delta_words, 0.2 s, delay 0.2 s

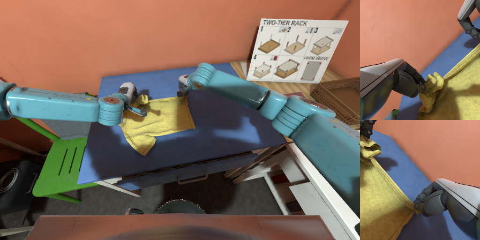R 19 454 474, -4 99 10, -36 -11 93, 0, tips 16 46 122, 22 54 125, 4 52 123. L -203 427 419, -4 90 43, 8 43 -90, 0, tips 14 -43 122, 21 -55 126, 5 -52 124. Base. Head 0 55. Camera 1288, 0 82 57, 100 0 0

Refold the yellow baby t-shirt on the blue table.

R right 3 down 13 near 19 tipaway 1 tipleft 1t503525486i497479489m501494497 L right 8 down 21 near 34 tipaway 6 cw 2 tipleft 1t505473485i499524488m500508496 B500500500
